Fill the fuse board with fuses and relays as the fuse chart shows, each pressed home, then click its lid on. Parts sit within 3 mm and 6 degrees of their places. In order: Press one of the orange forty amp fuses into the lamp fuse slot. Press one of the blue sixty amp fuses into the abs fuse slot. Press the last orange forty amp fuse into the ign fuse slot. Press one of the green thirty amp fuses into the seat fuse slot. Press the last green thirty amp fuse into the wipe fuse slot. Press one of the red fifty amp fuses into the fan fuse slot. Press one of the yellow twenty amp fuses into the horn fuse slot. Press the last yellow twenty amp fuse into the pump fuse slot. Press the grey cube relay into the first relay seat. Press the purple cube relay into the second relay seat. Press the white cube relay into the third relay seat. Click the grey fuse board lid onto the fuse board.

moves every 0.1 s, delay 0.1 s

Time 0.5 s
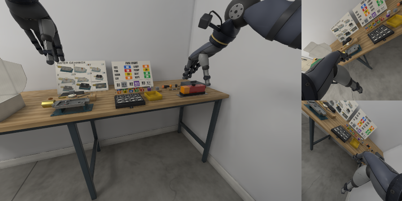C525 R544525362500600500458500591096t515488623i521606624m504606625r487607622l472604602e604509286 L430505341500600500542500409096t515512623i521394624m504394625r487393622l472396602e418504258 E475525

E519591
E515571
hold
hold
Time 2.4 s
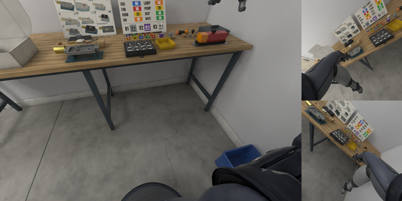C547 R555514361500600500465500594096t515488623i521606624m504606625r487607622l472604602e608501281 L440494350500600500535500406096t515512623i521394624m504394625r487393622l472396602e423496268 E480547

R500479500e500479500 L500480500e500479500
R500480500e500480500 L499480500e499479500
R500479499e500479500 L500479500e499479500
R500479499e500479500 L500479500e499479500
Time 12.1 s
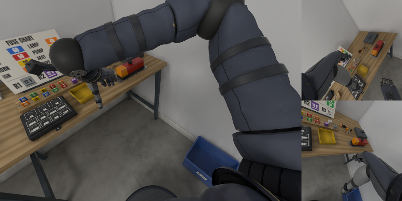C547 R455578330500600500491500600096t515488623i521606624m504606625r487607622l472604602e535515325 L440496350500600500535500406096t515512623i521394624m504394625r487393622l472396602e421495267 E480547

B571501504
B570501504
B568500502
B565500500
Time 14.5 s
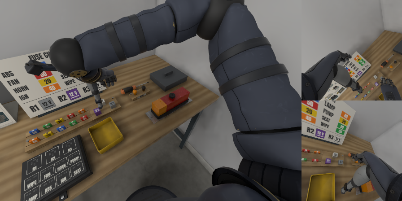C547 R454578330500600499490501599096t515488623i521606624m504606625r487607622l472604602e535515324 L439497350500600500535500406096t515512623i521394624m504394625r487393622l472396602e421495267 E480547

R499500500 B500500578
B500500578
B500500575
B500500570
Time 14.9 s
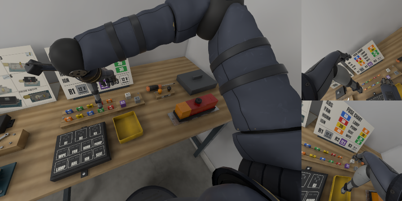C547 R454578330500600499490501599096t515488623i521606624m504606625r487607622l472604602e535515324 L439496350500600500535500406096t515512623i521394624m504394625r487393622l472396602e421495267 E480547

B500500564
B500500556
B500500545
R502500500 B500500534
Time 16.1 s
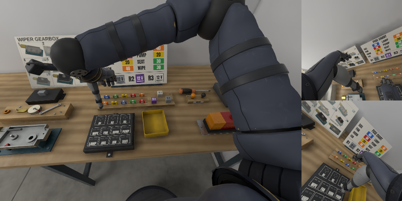C547 R455578330500600500490500599096t515488623i521606624m504606625r487607622l472604602e535515325 L440496350500600500535500406096t515512623i521394624m504394625r487393622l472396602e421495267 E480547

Ri501500500r500495501
Rm501500500r500472499l501485506
Ri502500500m502500500r501440477l505454502
Rr502442452l507437477
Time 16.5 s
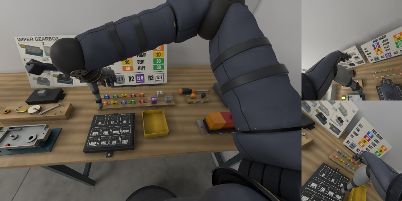C547 R455578330500600500490500599096t515488623i522605624m504606625r487587622l473595607e535515325 L440496350500600500535500406096t515512623i521394624m504394625r487393622l472396602e421495267 E480547

Rr505467448l506453454
Rr503493468l504482458
Rr500499492
Rr500500498l501500496
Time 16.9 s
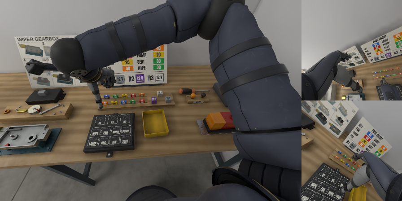C547 R455578330500600500490500599096t515488623i523606624m506606625r491540568l478538564e535515325 L440496350500600500535500406096t515512623i521394624m504394625r487393622l472396602e421495267 E480547

R499502502t500506501i501490501m500493500r499500498l501501497
R495507506t500512501i501485501m500488500
R490514513t500512501i500486500m500488500l500501498
R484523522t500513500i500489500m500488500
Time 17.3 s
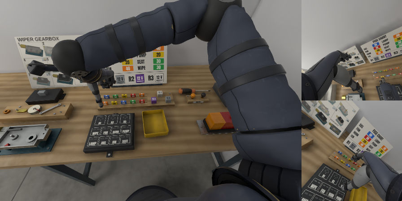C547 R453580332500600500490500599084t515496624i524593625m506597625r490540566l479539560e534516325 L440496350500600500535500406096t515512623i521394624m504394625r487393622l472396602e421495268 E480547

R480531529t500512500i500488500m500488500
R478535532500501500500t500513500i500487500m500488500
R478536531t500513500i500488500m501488500e478524502
R479537528501501500500t500511500i500488500m501488500
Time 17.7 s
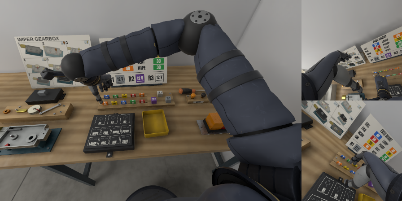C547 R445593344500600499491501600054t515511624i524578625m506583625r490540566l479539560e527525327 L440496350500600500535500406096t515512623i521394624m504394625r487393622l472396602e421495267 E480547

R483536524t500510500i500495500m500488500
R488534518501501501500t500509500i500495500m500493500
R492528512t500503500i500497500m500495500
R496519505t500503500m500497500
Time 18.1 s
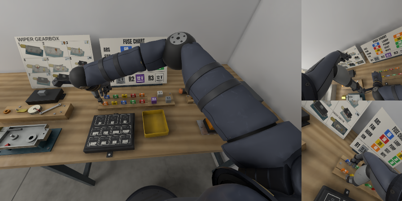C547 R438608353500600500492500600031t515524624i524569625m506570625r490540566l479539560e519536327 L440497350500600500535500406096t515512623i521394624m504394625r487393622l472396602e421495267 E480547

R499511501t500503499m500498499
Rt501516496i499492498m499492497r500500498l500500498
R500501500t500502500i500499500m500499500r500500499l500499500
Rt501510498i499494499m500495499r500500498l500500499
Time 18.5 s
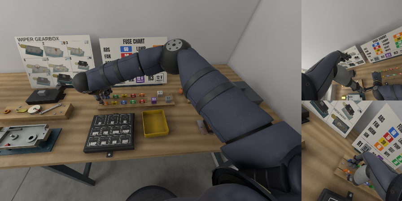C547 R438612354500600500492500600016t515533623i523563625m506564624r490540565l479539559e518540328 L440496350500600500535500406096t515512623i521394624m504394625r487393622l472396602e421495267 E480547

Rt499493502i500504501m500503502r500500501l500500501
R501502500t500500501i500497500m500497501
R502507499t499499502i501497501m500497501e499501500
R502511499t500503500m500495500e499503500
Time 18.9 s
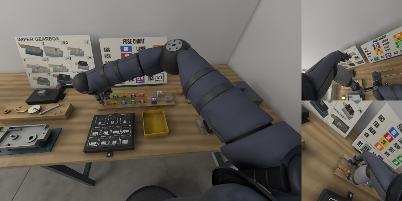C547 R438613354500600500492500600018t515531624i523563625m506563625r490540566l478539559e518541328 L440497350500600500535500406096t515512623i521394624m504394625r487393622l472396602e421495267 E480547

R501511499t500504500i500495500m500495500e498504500
R500509500t500505500i500494500m500495500
R500505500i500494500m500495500
Rt500504500i500494500m500495500
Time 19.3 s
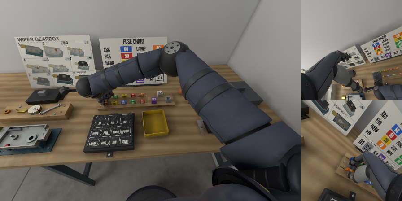C547 R438617354500600500492500600007t515535625i524557626m506557626r490540566l478539560e517542328 L440497350500600500535500406096t515512623i521394624m504394625r487393622l472396602e421495267 E480547

Rt500505498i499497498m500498498
Rt501512496i498494497m500495497r500501498l501500498
Rt502519493i497491496m499493496r500500497
Rr500500497l501501497
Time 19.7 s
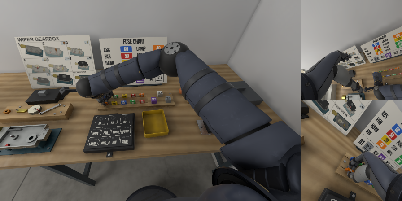C547 R438617354500600500492500600005t515536624i524556626m506556625r490540565l479539559e517542328 L440497350500600500535500406096t515512623i521394624m504394625r487393622l472396602e421495267 E480547

Rt502518493i498490496m499491496r500500497
R500498500r500500497l501500498
R500494500r500500497l500500498
R501488499r500500497l500500498
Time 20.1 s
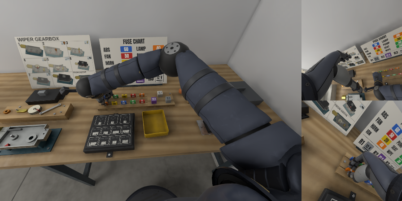C547 R438617354500600500492500600004t515537624i524556626m506556625r490540561l479540556e517542327 L440497350500600500535500406096t515512623i521394624m504394625r487393622l472396602e421495267 E480547

R501480497
R501477489r500501497l500501498
R501482475
R501491462e496486495
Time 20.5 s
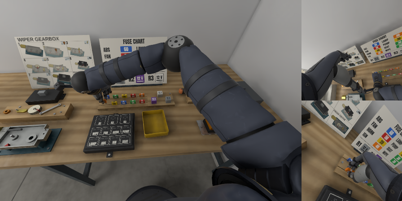C547 R438609351500600500492500600004t515537624i524556625m506556625r490541558l478541553e518538327 L440497350500600500535500406096t515512623i521394624m504394625r487393622l472396602e421495267 E480547

R501496454501500499500r500501499l500501498e493493495
R502499450e493510499
R502501448501500500500e493525502
R502501449r499501499e491531501
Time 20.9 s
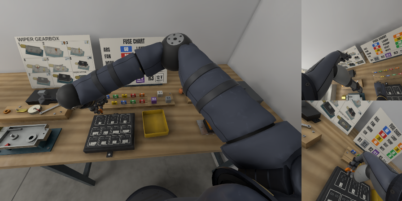C547 R439607331500600502492498600004t515537624i524556625m506556625r490542557l478542551e517537326 L440496350500600500535500406096t515512623i521394624m504394625r487393622l472396602e421495268 E480547

R502501450e487537498
R501501454e485534495
R501502461500500500500e485521493
R501503471
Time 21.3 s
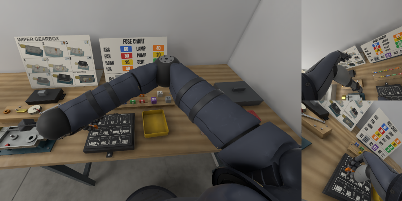C547 R440608310499600502492498600004t515537624i524556625m506556625r489542556l478542551e512551326 L440496350500600500535500406096t515512623i521394624m504394625r487393622l472396602e421495267 E480547

R501505481
R501505490
hold
hold
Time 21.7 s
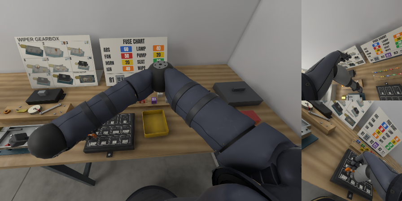C547 R440610303499600502492498600004t515537624i524556625m506556625r489542556l478542551e508554323 L440497350500600500535500406096t515512623i521394624m504394625r487393622l472396602e421495267 E480547

R500500500
hold
R499501500
R499502501498500499500
R499503501497500499500
R500504501
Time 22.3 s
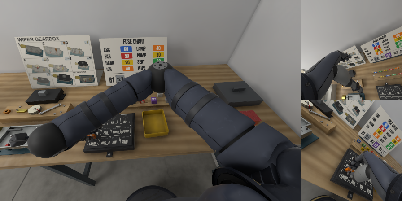C547 R440610303500600501492500600004t515537624i524556625m506556625r489542556l478542551e508554323 L440497350500600500535500406096t515512623i521394624m504394625r487393622l472396602e421495267 E480547

R500505500499500500500
R500505500
R500506500
hold
